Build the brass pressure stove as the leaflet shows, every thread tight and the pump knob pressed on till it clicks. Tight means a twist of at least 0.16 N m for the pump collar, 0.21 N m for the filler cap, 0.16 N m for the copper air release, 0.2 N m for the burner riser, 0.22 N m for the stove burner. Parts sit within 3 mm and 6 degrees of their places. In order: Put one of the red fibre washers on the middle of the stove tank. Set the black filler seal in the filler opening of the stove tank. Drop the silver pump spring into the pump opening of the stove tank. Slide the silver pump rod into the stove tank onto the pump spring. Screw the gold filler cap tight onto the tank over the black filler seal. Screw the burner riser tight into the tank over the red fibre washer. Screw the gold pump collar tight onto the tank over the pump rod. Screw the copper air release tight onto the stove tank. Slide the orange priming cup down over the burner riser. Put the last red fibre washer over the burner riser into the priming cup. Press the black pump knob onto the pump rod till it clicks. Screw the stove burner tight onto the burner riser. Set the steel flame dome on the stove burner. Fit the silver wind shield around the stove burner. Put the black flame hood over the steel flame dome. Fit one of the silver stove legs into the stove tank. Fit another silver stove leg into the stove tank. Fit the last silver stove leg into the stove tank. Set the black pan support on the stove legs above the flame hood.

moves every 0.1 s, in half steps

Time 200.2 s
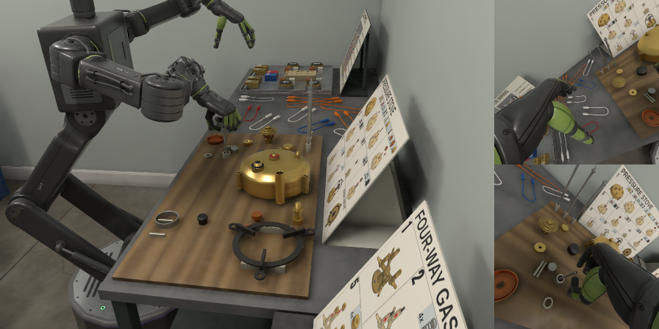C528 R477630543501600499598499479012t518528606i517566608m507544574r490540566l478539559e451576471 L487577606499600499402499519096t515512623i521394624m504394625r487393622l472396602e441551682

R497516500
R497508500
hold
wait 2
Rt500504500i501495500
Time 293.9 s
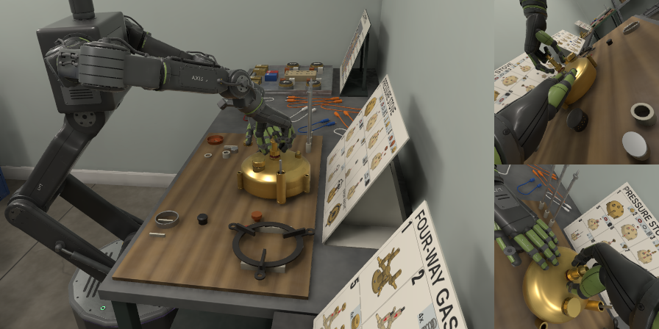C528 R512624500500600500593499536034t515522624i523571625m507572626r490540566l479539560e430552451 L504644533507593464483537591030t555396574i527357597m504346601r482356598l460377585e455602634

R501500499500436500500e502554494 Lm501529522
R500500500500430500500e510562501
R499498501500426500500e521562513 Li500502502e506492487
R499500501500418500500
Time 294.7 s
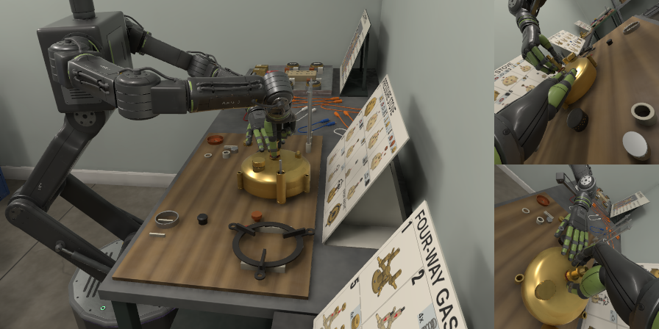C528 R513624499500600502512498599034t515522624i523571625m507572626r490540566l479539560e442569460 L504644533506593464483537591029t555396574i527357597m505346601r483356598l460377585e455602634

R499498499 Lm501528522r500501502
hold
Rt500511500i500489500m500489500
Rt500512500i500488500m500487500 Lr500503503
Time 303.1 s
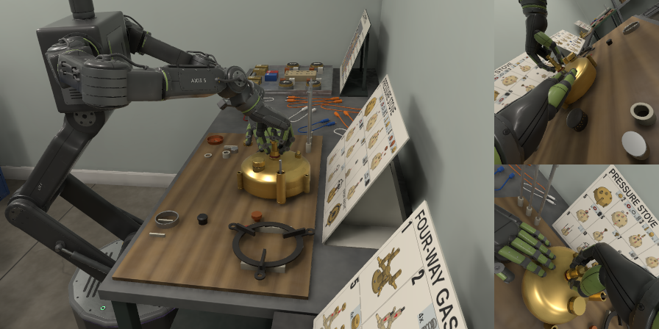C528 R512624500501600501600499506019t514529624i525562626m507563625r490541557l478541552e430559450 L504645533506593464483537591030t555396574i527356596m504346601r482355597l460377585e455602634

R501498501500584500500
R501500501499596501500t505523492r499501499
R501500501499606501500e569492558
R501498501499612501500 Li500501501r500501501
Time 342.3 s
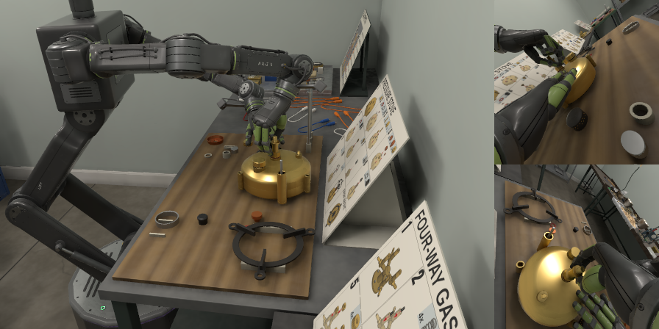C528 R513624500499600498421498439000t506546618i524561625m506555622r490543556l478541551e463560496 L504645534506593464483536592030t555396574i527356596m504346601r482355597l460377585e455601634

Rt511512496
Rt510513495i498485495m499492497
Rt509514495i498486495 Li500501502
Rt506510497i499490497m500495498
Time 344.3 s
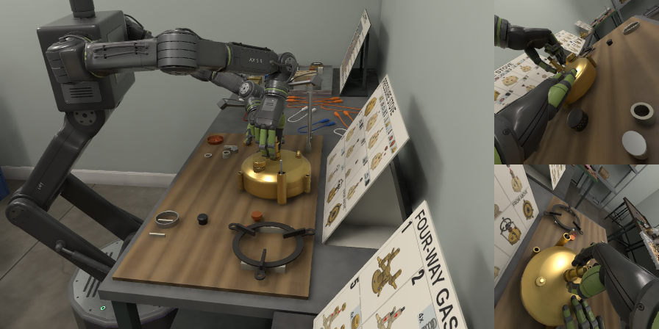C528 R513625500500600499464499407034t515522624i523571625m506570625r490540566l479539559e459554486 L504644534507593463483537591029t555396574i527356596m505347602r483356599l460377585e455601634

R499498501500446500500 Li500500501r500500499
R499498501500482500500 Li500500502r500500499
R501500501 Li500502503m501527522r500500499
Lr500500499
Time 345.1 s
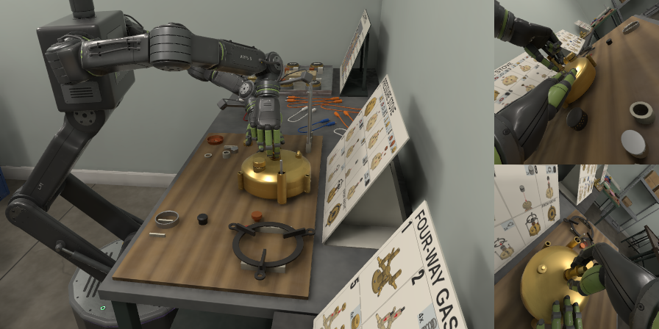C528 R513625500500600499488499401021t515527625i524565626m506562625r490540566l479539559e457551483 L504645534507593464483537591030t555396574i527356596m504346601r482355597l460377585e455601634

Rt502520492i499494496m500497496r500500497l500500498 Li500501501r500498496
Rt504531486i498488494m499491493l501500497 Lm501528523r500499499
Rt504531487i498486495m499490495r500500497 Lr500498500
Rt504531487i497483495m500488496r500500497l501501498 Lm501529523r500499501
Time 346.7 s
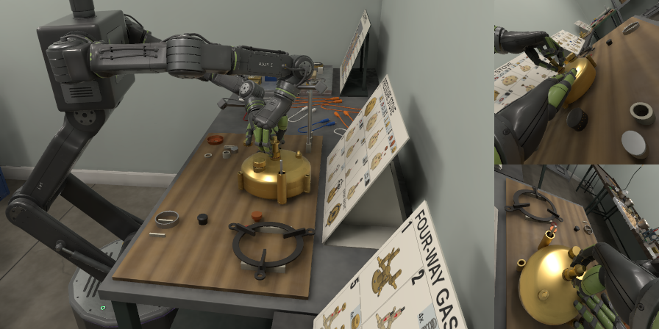C528 R513625501499600500422499438012t508533623i525564625m506556622r490542557l478542551e463560495 L504644534506593464483537591029t555396574i526357598m504346601r483355597l460377585e455601634

R504496493499452499500t499497500i500503500m500505501 Li500501499
R504498493500424500500t500494500i500505500m500507501 Li500501498m501528522
R501498496500412500500t505491501i499509500m501511501r500499502l501498503
R500498497500410500500t508491501i499505500m501512501r499501505l500499503 Lr499500500
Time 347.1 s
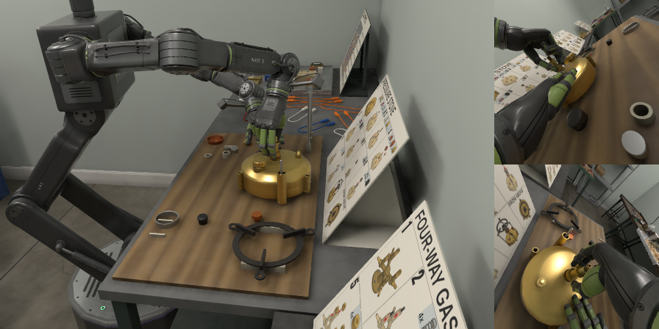C528 R514625500500600499459499409026t508526623i525570625m506565624r491540558l478541552e460555488 L504645534506593464483537591029t555396574i526357596m504346601r483355597l460377585e455601634

R499498499500408500500t507495501i499501501m500507501r499500505l501498505e471466448 Li501498496
R499498501500410500500t504499501m500502501r500499504 Li501499499m501528522
R499498501500412500500r500499503l501499504 Li500498500
R499500499500420500500t501501500m500499500r500500502l500500502e463484445 Li500499501r500501501
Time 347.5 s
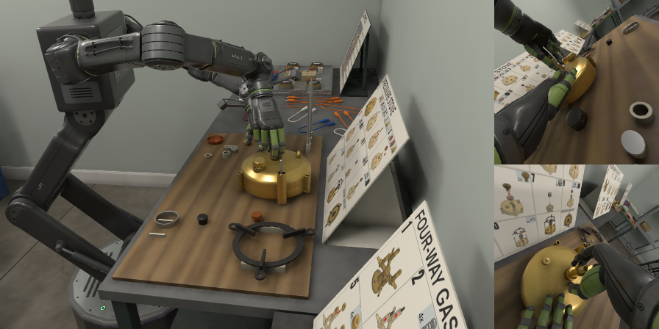C528 R513625500500600499525499403035t515521625i524571626m506572625r490540564l479539558e453549476 L504645534506593464483537591030t555396574i527356594m504346601r482355597l460377585e455601634

R499500499501452499500r500500502l500500502 Li500501502m501528523
R499498501501484499500t500501500r500501501 Li500502502
R500498503501498501500 Li500501502r500501502
Li500499500
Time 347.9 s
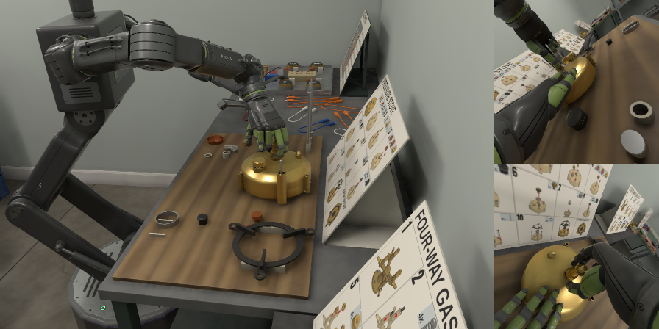C528 R513625500501600499546499411034t515523624i524571626m506571625r490540566l479539559e450547472 L504645534506593464483537591031t555396574i527356595m504345600r482354596l460377585e455601634

Li500500501
R499500499t500507500i500492500m500493500 Li499501502r500500501
Rt500512500i500488500m500488500 Li499502502r500501501
Rt500511500i500493500m500489500 Li499502502r500502502
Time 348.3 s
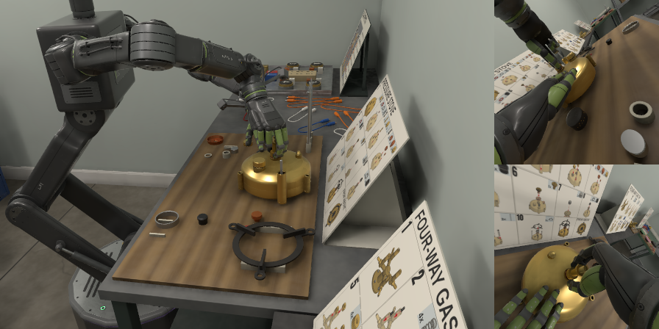C528 R513625500500600500546499411022t515528625i524566626m506565625r490541566l479539560e450547472 L504645534506593464483537591031t555396574i527356596m504345600r482354597l460377585e455601634

Rt500502499i499497499m500501500 Li499505505m501529523
Rt502514495i498492497m500498497r500500498l500501498 Li500501500r500502502
Rt503525489i498486494m499492494r500500497l501500497 Li500500499m501528522r500500499
Rt503526490i498485495m499490495r500500497l501500497 Li500499498r500500499
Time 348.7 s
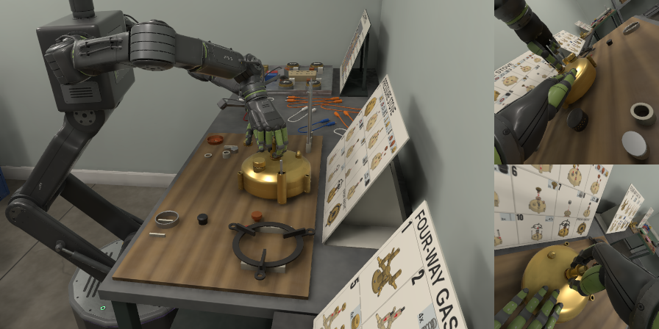C528 R513625500500600500546500411019t515530624i524565626m506563624r490541564l479539558e450548472 L504644534507593463483537591029t555396574i527358599m504347602r482356599l460377585e455601634

Rt503526489i497484494r500500497l501500498 Li500499498r500500499
R500498500499508499500m500490496r500500497l500500498 Li500499497r500499498
R500498500500542500500t503520493i498486496m500493498r500500497l500500498 Li500500497r500499498
R499498499500576500500r500500497l500500498e536510553 Lr500499497
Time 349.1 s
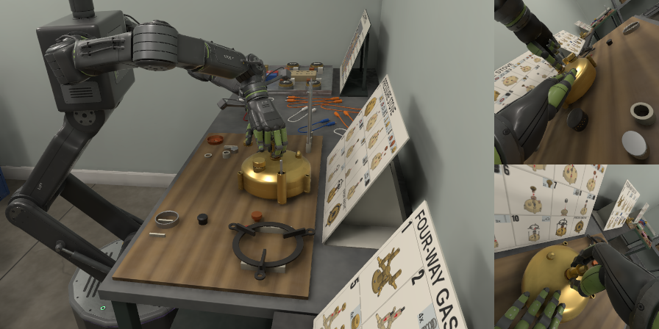C528 R513625500500600499534499406018t513531623i524565625m506563624r490540560l479539555e452548474 L504644534507593463483537591029t555396574i527357597m504347602r482356599l460377585e455601634

R500498500500592500500t505520493i498487496r500501497l500501498 Li500501499r500499497
R499498499500594500500t508522492i497487495m500493496l500501498 Li500498496r500498496
R499498499500594500500t511525491i497485495m500491496r500501498l500501498 Li500499500r500498495
R501496499500594500500t513528489i497483494m500492496 Li500499501r499497494
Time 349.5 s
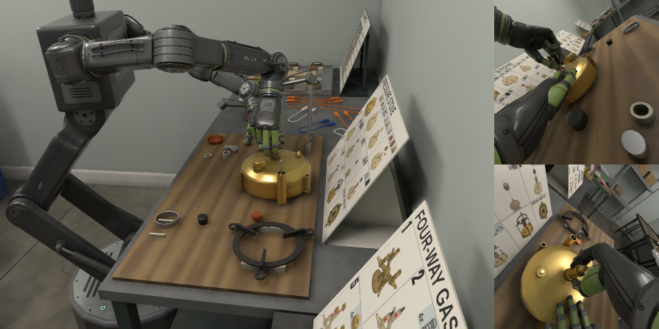C528 R513625500500600499466499406014t508533622i524564625m505559622r490541557l479540552e459554486 L504645534507593464483537591030t555396574i527356594m504346601r482354597l460377585e455601634

R503496497500594500500t514529488r499501499l500501499
R504496496500586500500t516527488i496482493m500496498e519528551 Li500501502r500501501
R505498494499552499500t512527488i496480493m500492497r499501499 Lm502530523r500502504
R504502493499518499500t511519492r500501499
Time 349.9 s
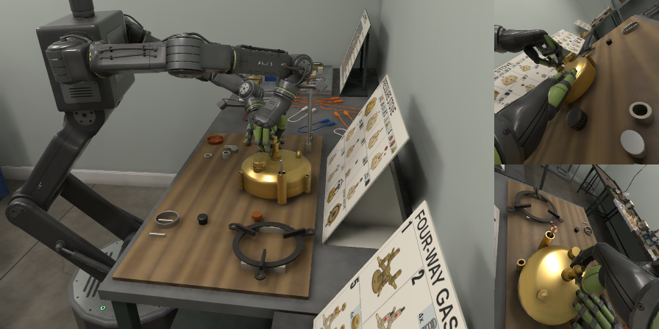C528 R513624501499600499421498439000t507545619i525563625m506556621r490542556l478541551e463560496 L504645534506593464483537592030t555396574i527356596m504345601r482354595l460377585e455601634

hold
R504502493t511518493i495481494m500492498
R500500497500500500500t511516494i495483494m500494498 Lr501501501
Ri496482494m500493498
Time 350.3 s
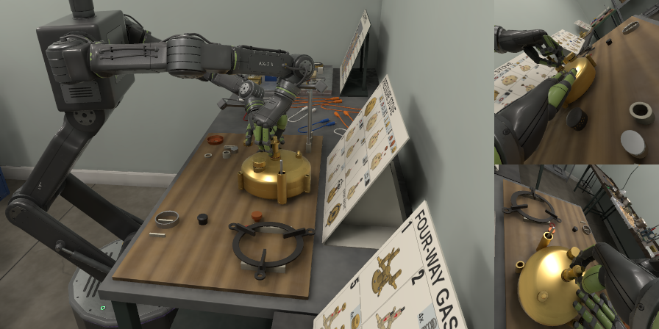C528 R513624500498600499420498440000t507544619i524562626m506554622r490543556l478541551e463560496 L504645534506593464483537592030t555396574i527356596m504346601r482354596l460377585e455601634

Rt511518493i496481493m499493497 Li500502502r501501502
hold
Rt508515495i497485495m499494498
R505502494t503506498i500494498m500498499 Lr500501500
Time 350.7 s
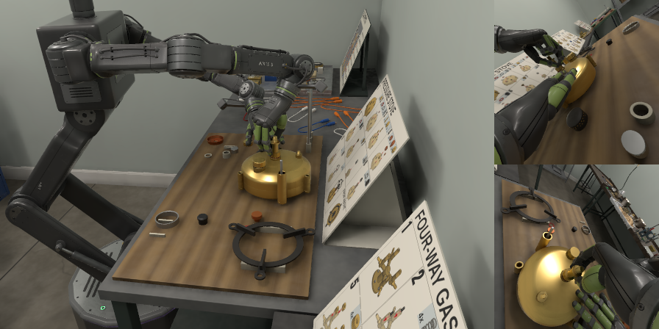C528 R513624501498600498420497441000t508544620i524561626m505554622r490543556l478541551e463560496 L504645534506593464483537591030t555396574i527357596m504346601r483354597l460377585e455601634

R508504491501498496500t500499500i501501500m501501500 Lr500501501
Rt500497500i500503500m501503500 Lr499500500
Rt501494501i500504500m501504500 Li499501502r500502502
Rt505482503i500510499m501514501r500498503l500499503 Lr500501501
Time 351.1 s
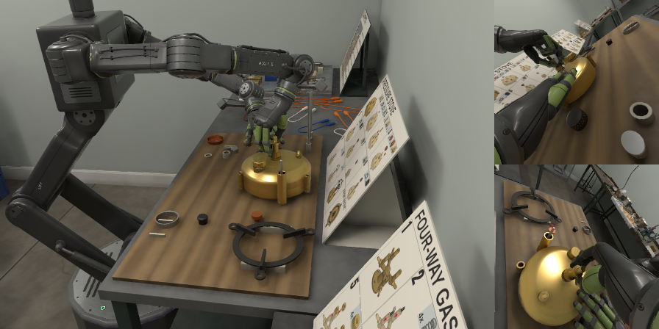C528 R513624500499600499420498440003t506543619i525565626m506557622r490543556l478541551e463560496 L504645534506593464483537591030t555396574i527356596m504346601r482355597l460377585e455601634

R504502493501498499500t508477505i499508499m500517502r500498506
Rt510475505i499504499m500512502r500499504l501497504 Li499502502r500502501
Rt512479503i499500500m500503501r500500502l501499504 Li499503503r500502502
Rt505495501m500499501r500500502l501499504 Li500502502
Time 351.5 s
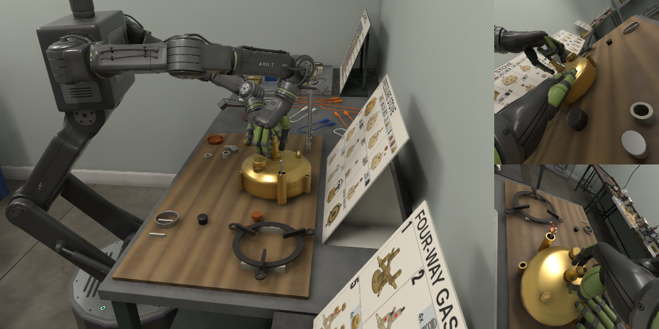C528 R514625500499600499420499440041t516517624i524572625m507573625r490541561l479539556e463560496 L504645534506593464483537591030t555396574i527357597m505346601r482355597l460377585e455601634

Rt500504500l500501503 Li500501501
Rt497508500r500500502l500500502
Rr500500502
R501500499500496500500r500500502 Lm501529523
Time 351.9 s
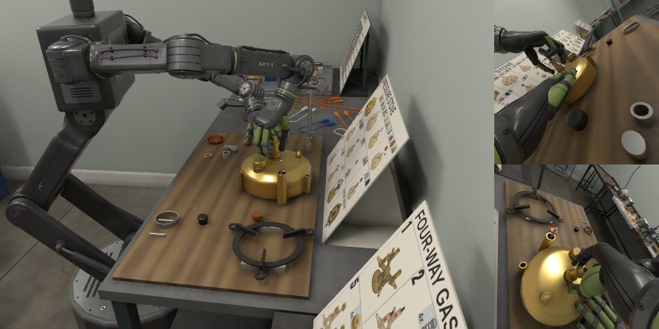C528 R514625500499600499420499440036t516521624i524572625m507571625r490541563l478539559e463560496 L504645534506593464483537591030t555396574i527356597m505346601r482355597l460377585e455601634

R503502500500486500500r500500502
R503502500500454500500
R501498499500422500500r500500501 Lm501529523
R499496499500404500500e479458449 Li499502501
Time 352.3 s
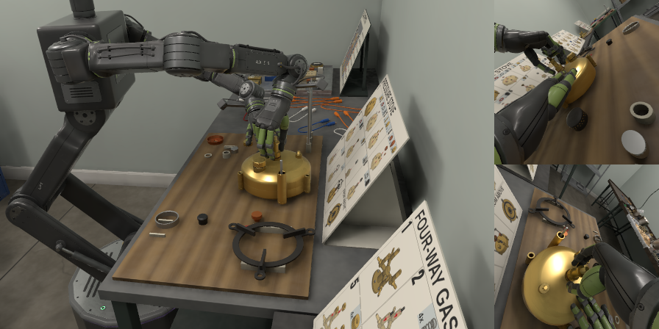C528 R514625500500600499444499417035t515522624i524572625m507571625r490541565l478539559e461557491 L504645534506593464483537591030t555396574i527356597m505346601r482355597l460377585e455601634

R497498500500402500500
R497500500500402500500
R500500500500402500500e466470443 Li500500501
R500498500500402500500 Li500500501
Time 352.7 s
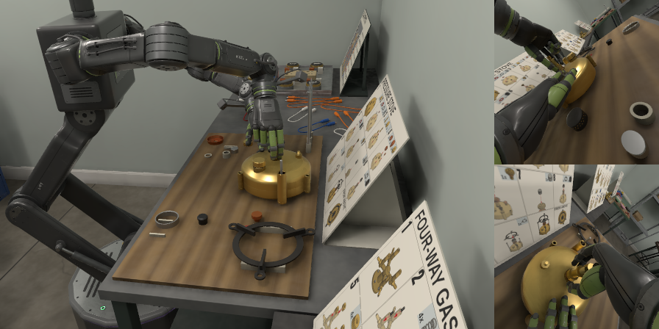C528 R514625500500600499514499401035t515522624i524572625m507571625r490541566l478539559e455549479 L504645534506593464483537591030t555396574i526357596m504346601r482355597l460377585e455601634

R499498501501408501500
R500500500501436501500 Li500502502
R503502500500468500500e485494481
R504502501500488500500
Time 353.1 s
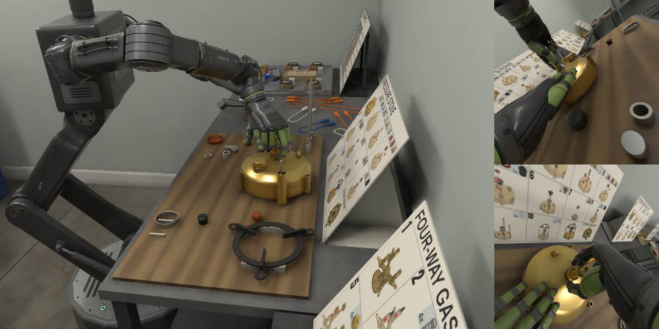C528 R514625500500600499559499419035t515522624i524572625m507571625r490541566l478539559e448547469 L504645534506593464483537591030t555396574i526357597m504346601r482355597l460377585e455601634

Li500502502
Lr500502502
Li500502503
Rt500504500i500495500m500495500 Li500503503
Rt500512500i500488500m500488500 Li500502503r500502503
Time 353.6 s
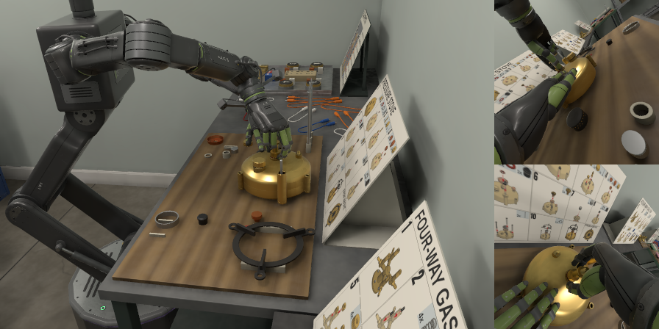C528 R514625500500600499560499420033t515523624i524571625m507570625r490541566l478539559e448547469 L504645534506593464483537591030t555396574i527357597m504346601r482355597l460377585e455601634

R500498503i500488500m500489500 Li500502502
Rt500502499i500499499m500500499
Rt502514495i499497497m499496496r500500499l500500499 Lr500502502
Rt503526490i498491496m499489494r500500497l501500497 Lr500501501
